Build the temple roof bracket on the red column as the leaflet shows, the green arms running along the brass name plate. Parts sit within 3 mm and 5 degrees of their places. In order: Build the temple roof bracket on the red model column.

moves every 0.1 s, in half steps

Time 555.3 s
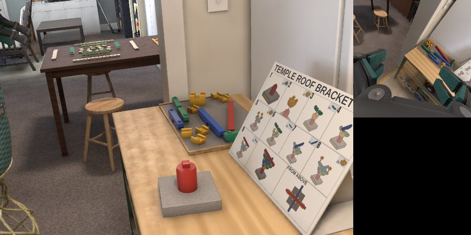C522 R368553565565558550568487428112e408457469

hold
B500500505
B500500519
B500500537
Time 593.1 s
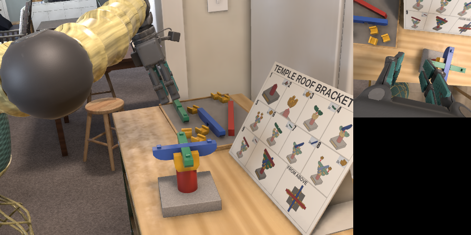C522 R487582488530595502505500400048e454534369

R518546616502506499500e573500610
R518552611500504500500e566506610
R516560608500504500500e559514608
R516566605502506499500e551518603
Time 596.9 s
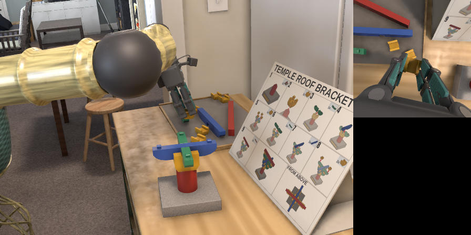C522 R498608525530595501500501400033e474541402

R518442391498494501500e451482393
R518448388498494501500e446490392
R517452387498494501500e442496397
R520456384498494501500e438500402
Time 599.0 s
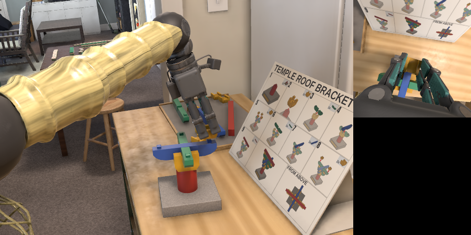C522 R509593455530595503511500401033e436545347

hold
hold
hold
R499504503
R501508504502500499500
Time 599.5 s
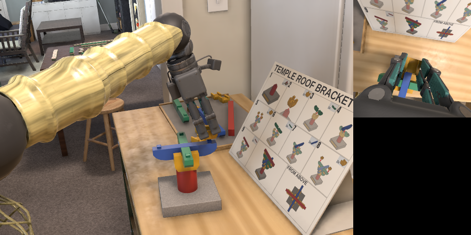C522 R509593455530595503511500401033e437545348

R499510503
R498508501
R498508501
R499508503
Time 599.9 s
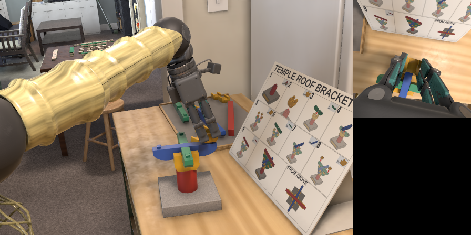C522 R509596456530595504511501401033e436546347

hold
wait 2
R498500501
hold
hold
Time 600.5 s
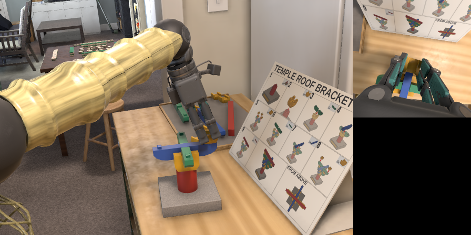C522 R509596456530595504511501401033e436546347

hold
R498500501500500500510
R498500501500500500509
hold
hold
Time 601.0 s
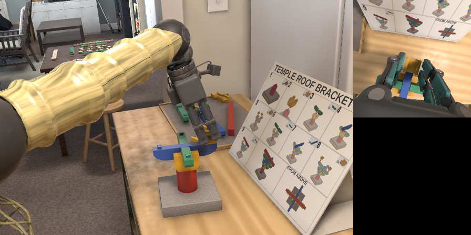C522 R509596456530595504511501401042e436546347

R498490501
R498474501
R498460504
R498452508
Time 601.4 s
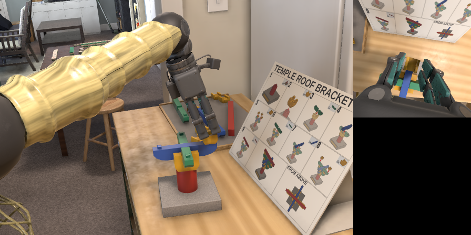C522 R509592456530595504511501401042e436545347

R498456526
R498472550e535488534
R497492577500494500500
R494508598500484500500
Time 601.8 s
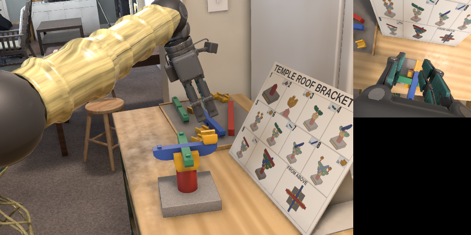C522 R509586466530595505512501401042e443541354

R491520608499476498500
R491530610500468500500
R492536609500464500500e556508568
R493542607500464500500
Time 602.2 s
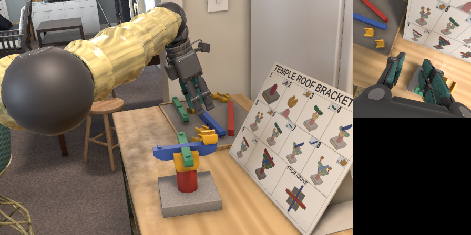C522 R507591489528595510534500406042e456540369

R492550605500464500500
R491554603502464499500
R492560598503466501500e542526566
R493566592503472501500e540530565
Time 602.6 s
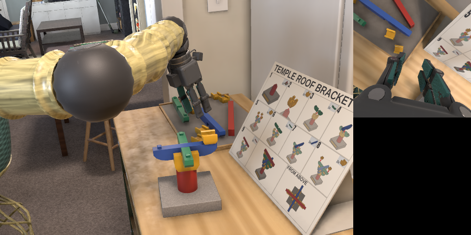C522 R506603512524596517557500418042e466543385

R495572578502482499500e535532561
R496572558502492499500e527536550
R495564535
R499550516
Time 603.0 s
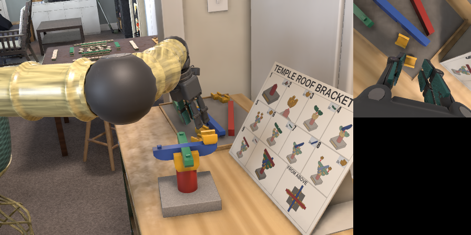C522 R505618525523596519564500423042e473550396

R499532503
R498514501
hold
hold
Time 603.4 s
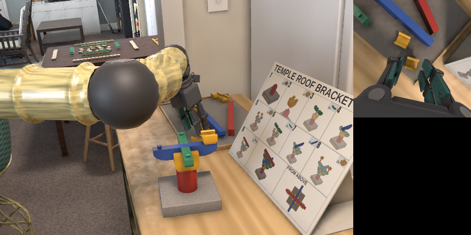C522 R505622526523595519564500423042e473552397

hold
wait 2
R502498499
hold
hold
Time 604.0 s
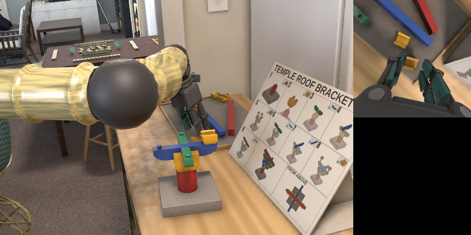C522 R505622525523595520564500423042e473551397

hold
R500522500
R500542500
R500548500
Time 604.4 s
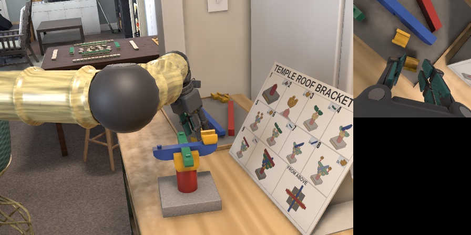C522 R505628525523595519564500423042e473553397

R500540500
R498524501
R498508501500500500483
hold
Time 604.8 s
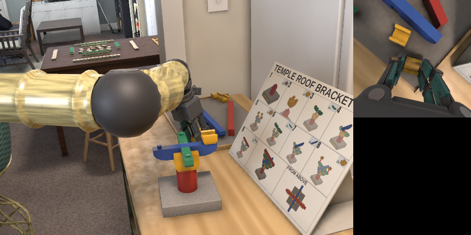C522 R505633525523595519564500423040e474556398

R500500500
hold
R500498500
R498484501
R499466498e498490497
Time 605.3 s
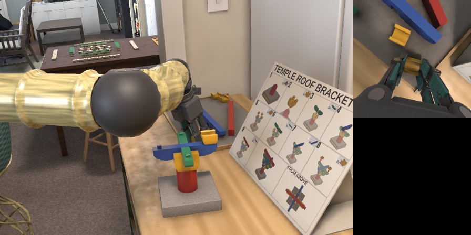C522 R505631525523595520564500423033e473555398

R498444487e493482486
R496428473e485468471
R495420450500504500500e476464454
R493418430498512501500e466464436
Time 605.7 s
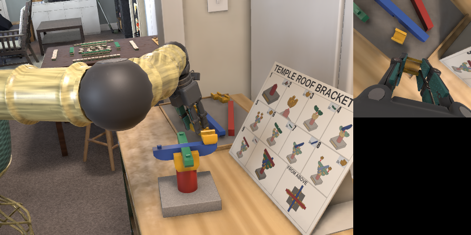C522 R504617519524595519563500422033e470549390

R491420416500520500500e459466429
R490430410498524501500e456476428
R490438403498526501500
R492444399498528501500
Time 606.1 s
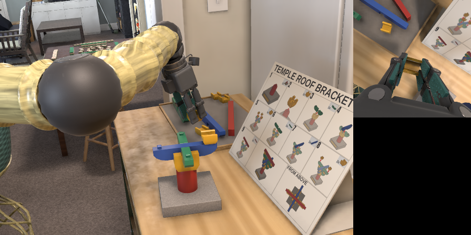C522 R503603503526595516551500414033e460544374

R489448396498530501500
R489452396498530501500
R490458393498528501500e436502427
R489464391498528501500e433512427
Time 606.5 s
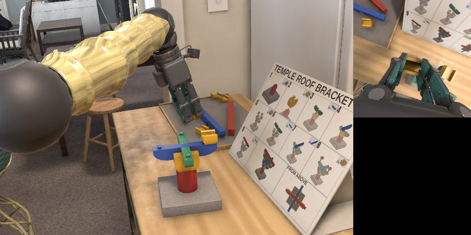C522 R500591477529595510530501404033e446542357

R489470389498526501500
R488476387498524501500
R488486390497518499500
R489496396497510499500
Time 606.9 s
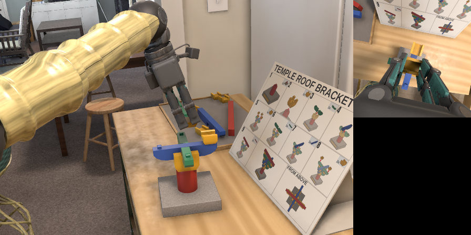C522 R497586452530595504513500401033e429545342

R491516416
R494532441
R497538471
R499534491
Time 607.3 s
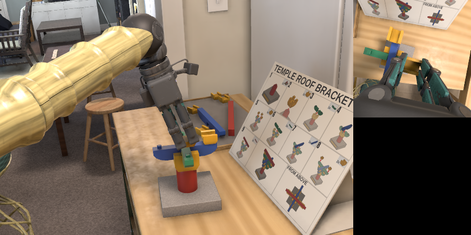C522 R496591439530595504512500401033e418550334

R500520500
R498508501
hold
hold
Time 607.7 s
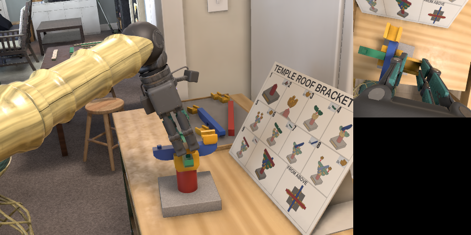C522 R496594438530595503512500401033e418551334

hold
hold
R499498503
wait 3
R498500501
R498504501502502499500
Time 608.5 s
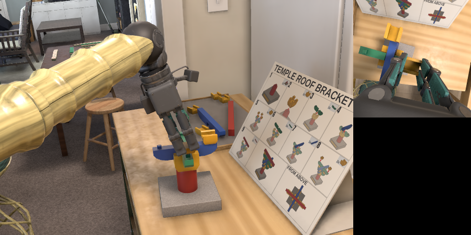C522 R496594439530595503512500401033e418550334

R498508501
R500508500
R501508502
R499508503
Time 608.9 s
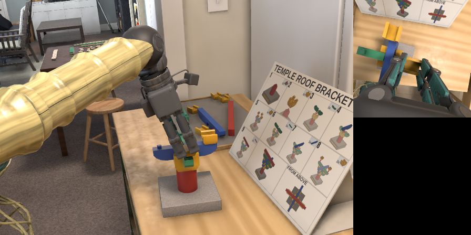C522 R496596439530595504511500401033e418551334

R499506503
hold
hold
hold
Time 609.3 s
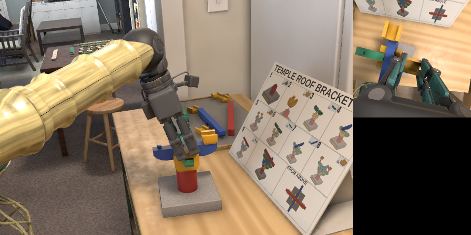C522 R496597439531595504511500401033e418551334

R498498501500500500510
R498498501500500500509
hold
hold
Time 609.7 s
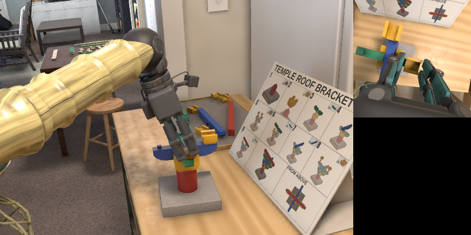C522 R496597439531595504511500401042e418551334

R500490500
R499474503
R499460506
R501452512
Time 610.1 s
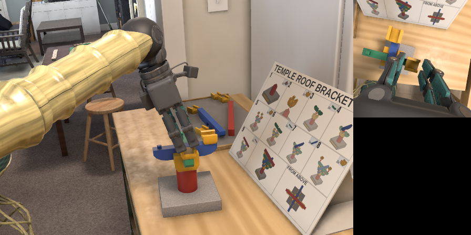C522 R496591439531595504511501401042e418550334

R504458531e531488520
R506474559
R511490587498496501500
R514498606500492500500
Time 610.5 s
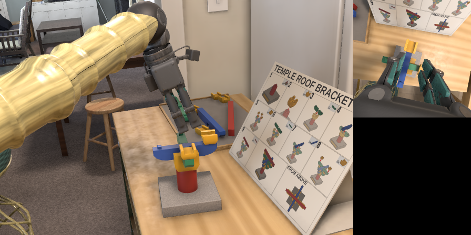C522 R498586454530595504513500401042e429546341

R514508616500488500500
R512514617500484500500e583484576
R512520617500480500500
R512524617502480499500
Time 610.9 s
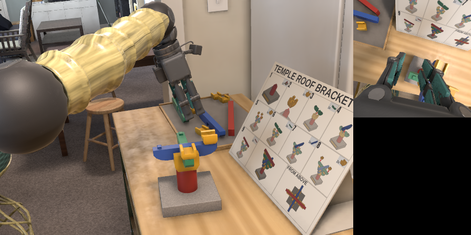C522 R501589479529595507525500403042e447541358

R512526617502480499500
R511530616502480499500e566500590
R513534615502480499500e562504591
R513536615502480499500e559510593
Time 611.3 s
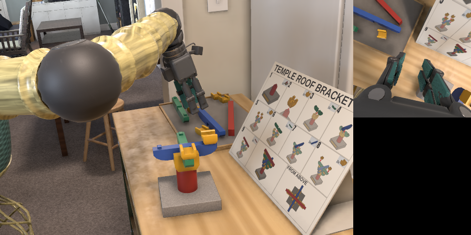C522 R504595501528595511537500407042e462540378

R512540613500480500500
R512544613502480499500
R513550607502484499500
R511554604503490501500e540528594
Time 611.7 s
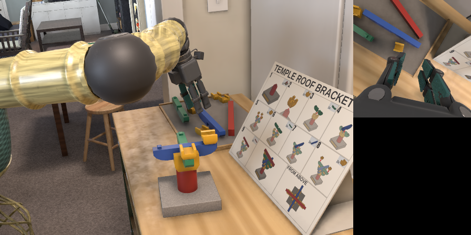C522 R507606528526596514550500413042e473542399

R510560593502494499500
R510566575
R507560549
R501550523
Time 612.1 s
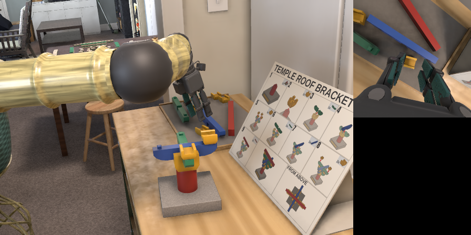C522 R509619543526596515551500414042e479548415

R501532504
R500514500
hold
hold
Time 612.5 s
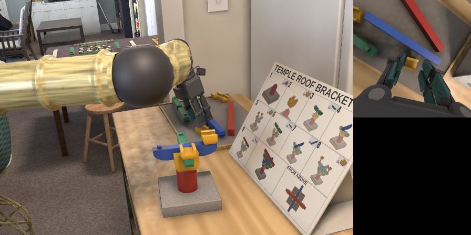C522 R509622543526595515551500414042e479550416

hold
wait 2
R501500497
hold
hold
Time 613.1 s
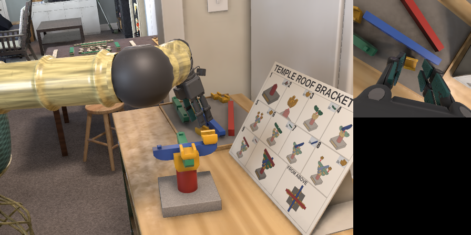C522 R509622543526595515551500414042e479550416

hold
R498522501
R498542501501498502500
R498548501e502534503
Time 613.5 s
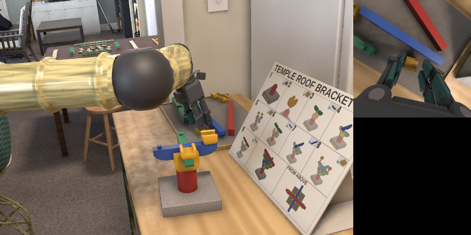C522 R509627543525595516552500415042e479552416

R501540502
R498526501
R498508501500500500483
hold
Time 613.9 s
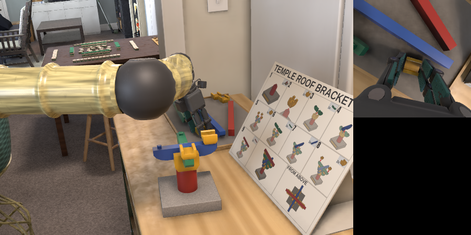C522 R509633543525595516552501415042e480556416

hold
R500500500
R500498500
R500484500
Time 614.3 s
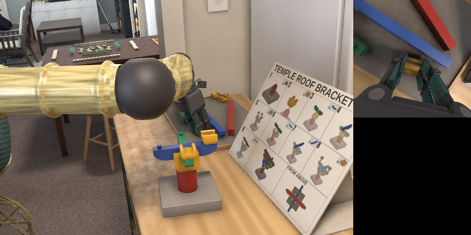C522 R509632543525596516552501415033e479556416

R499464498
R497442488
R495428475500502500500
R491418451500508500500
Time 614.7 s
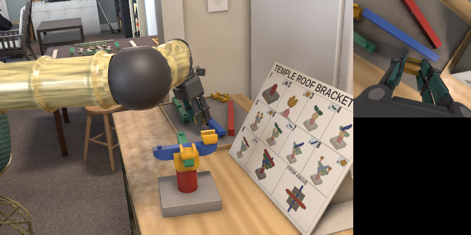C522 R508621540525595516552501414033e478550413

R487416431498512501500e477464434
R482422418498518501500
R480432410498522501500
R481438404498522501500
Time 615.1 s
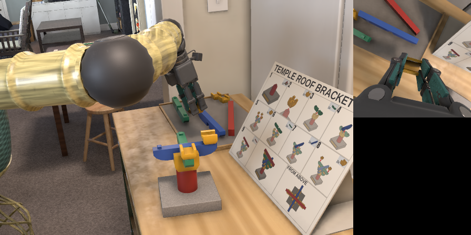C522 R504603520528595512539501408033e472542397

R478444401498524501500
R478450397498524501500e453488413
R477456395498524501500
R477462392498522501500
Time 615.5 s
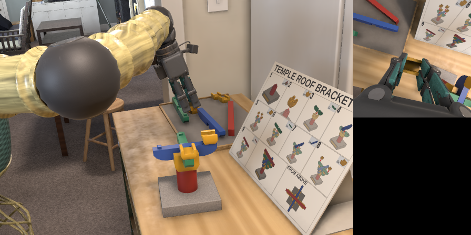C522 R499592497529595508522501403033e461538378

R476468390497520499500
R476476393497516499500
R477486399498512501500e435518419
R481502416
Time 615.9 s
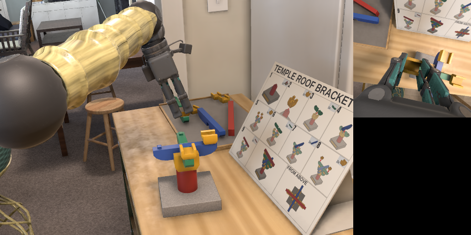C522 R494588475531595505512501401033e447539359

R486518437
R494528466
R497532488
R500522500
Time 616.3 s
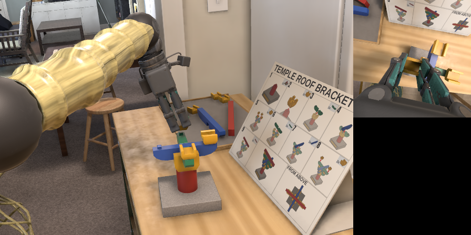C522 R493594468530595504512500401033e440543351

hold
R498500501
hold
hold
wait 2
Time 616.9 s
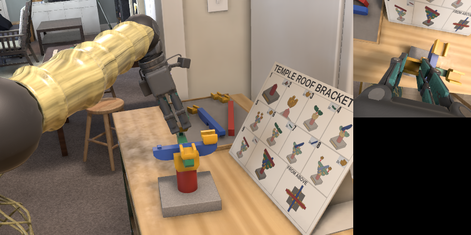C522 R493594468530595504512500401033e440543351

R499498503
hold
hold
hold
R499502503
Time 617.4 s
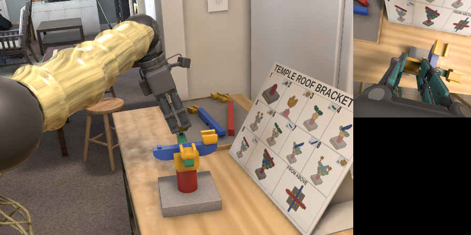C522 R493594469530595504512500401033e441543352

R498504504
R498508504
R498510504
R498510501
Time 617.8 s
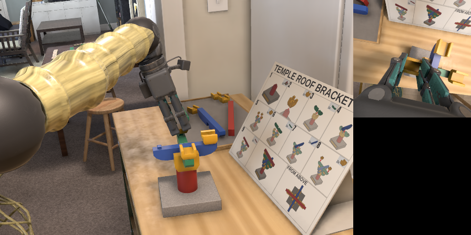C522 R492596469530595504512500401033e441544352

R500508500
R500506500
hold
hold
hold
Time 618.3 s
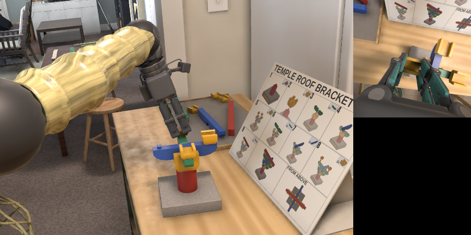C522 R493597469530595504512500401033e441544352

R500498500500498500510
R500500500500498500509
hold
hold
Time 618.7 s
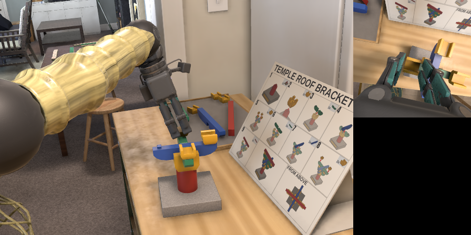C522 R493597469530595504513500401042e441544352

R499490503
R499472503
R499460506
R502454513
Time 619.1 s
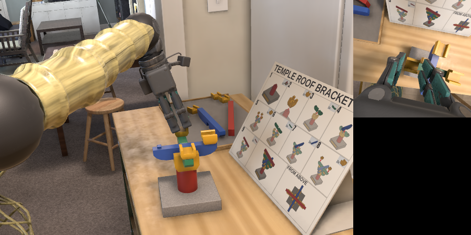C522 R493592469530595504513500401042e441542352

R508458533e525486526
R513472561
R520488586500498500500
R524494607499490498500
